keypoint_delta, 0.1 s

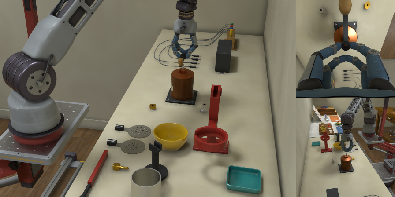R 147 602 1530, 0 100 0, -98 0 21, 16, tips 19 -15 145, 18 17 146, -18 5 141, -18 -4 141. Camera 1619, 0 47 88, 100 0 0

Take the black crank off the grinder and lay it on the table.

R492481461484500503513500497t500533480i500453467m500467476r500533475
